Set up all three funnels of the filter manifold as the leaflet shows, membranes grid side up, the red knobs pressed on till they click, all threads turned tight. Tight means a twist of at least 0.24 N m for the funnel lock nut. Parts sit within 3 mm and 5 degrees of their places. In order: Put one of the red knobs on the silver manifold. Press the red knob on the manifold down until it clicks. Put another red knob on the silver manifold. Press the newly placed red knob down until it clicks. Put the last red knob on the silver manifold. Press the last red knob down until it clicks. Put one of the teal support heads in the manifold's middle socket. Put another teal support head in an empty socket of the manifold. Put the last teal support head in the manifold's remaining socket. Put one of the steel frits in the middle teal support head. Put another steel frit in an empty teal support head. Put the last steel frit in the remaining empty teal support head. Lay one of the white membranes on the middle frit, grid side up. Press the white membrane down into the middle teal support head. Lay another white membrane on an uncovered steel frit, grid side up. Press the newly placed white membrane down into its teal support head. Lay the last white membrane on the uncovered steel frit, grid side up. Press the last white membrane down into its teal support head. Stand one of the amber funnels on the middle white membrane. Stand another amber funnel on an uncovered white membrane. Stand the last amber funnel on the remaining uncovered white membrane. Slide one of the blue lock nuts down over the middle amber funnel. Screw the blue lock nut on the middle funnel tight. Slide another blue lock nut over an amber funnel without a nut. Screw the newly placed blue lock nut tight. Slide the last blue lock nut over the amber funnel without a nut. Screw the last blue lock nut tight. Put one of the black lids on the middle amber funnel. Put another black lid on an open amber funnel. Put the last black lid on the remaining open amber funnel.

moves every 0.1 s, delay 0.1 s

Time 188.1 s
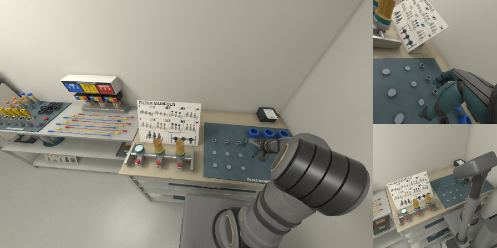C547 R589645336499600500474500597058t512504604i518575605m504574605e552550273

R568512493500519500500e517517537
R567512493500519500500
R567512493500520499500
R567513494500520499500
R568513494500520499500
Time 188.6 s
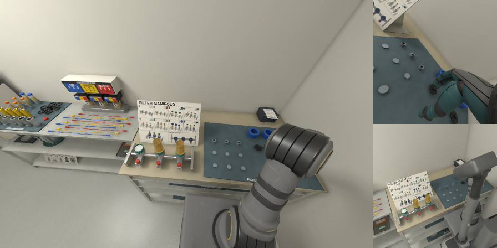C547 R619650333499600500504500600058t512504604i518575605m504574605e561558287

R568512494500519499500
R567512494500519499500
R567512494500519499500e532532517
R566512494500519500500
R563512494500519500500
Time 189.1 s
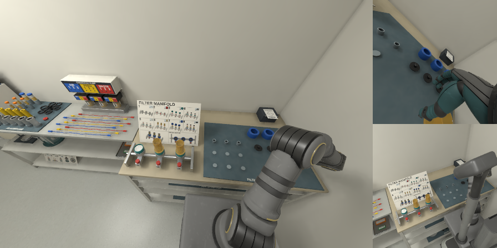C547 R644655330499600500528500596058t512504604i518575605m504574605e574571295

R553510495500516500500
R540507497500512499500
R524504499500507499500
hold
R504500500
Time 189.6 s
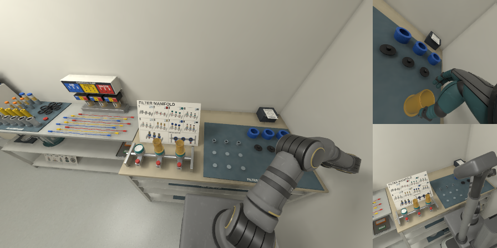C547 R662658329499600500545501589058t512504604i518575605m504574605e583579296

hold
hold
hold
hold
hold
